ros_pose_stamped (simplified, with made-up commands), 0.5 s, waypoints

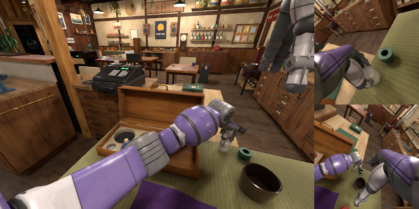R 420 -23 429, 0 0 -100, 100 0 0, 96, tips 15 -12 123, 21 106 124, 4 106 125, -13 107 122. L 700 -35 57, 0 0 -100, -90 44 0, 36, tips 15 -19 124, 24 -70 126, 6 -70 125, -10 -40 65. Base. Head 29 28. Camera 187 44 466, 78 43 -46, 48 -88 0
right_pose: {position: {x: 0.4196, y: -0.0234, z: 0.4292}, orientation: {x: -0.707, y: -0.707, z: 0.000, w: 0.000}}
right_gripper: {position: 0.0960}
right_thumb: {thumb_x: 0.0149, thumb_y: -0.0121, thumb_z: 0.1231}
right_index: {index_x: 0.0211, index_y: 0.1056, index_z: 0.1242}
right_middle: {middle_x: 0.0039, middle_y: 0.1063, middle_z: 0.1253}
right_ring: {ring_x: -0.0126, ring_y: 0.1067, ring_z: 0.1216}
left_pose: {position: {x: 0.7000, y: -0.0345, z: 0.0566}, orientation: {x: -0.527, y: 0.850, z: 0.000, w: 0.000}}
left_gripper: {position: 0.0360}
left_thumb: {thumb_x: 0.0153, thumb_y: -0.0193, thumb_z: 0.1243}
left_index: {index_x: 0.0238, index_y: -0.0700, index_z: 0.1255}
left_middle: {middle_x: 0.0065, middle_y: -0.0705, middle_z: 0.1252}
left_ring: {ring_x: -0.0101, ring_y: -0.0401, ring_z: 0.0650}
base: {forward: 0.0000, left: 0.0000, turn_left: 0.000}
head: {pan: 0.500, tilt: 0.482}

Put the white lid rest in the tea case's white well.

right_pose: {position: {x: 0.4191, y: -0.0226, z: 0.4297}, orientation: {x: -0.707, y: -0.707, z: 0.000, w: 0.000}}
left_pose: {position: {x: 0.6616, y: 0.0356, z: 0.1066}, orientation: {x: -0.527, y: 0.850, z: -0.001, w: 0.001}}
left_gripper: {position: 0.0210}
left_thumb: {thumb_x: 0.0165, thumb_y: -0.0348, thumb_z: 0.1214}
left_index: {index_x: 0.0224, index_y: -0.0621, index_z: 0.1235}
left_middle: {middle_x: 0.0060, middle_y: -0.0626, middle_z: 0.1233}
left_ring: {ring_x: -0.0101, ring_y: -0.0402, ring_z: 0.0588}
base: {forward: -0.0007, left: -0.0001, turn_left: 0.000}
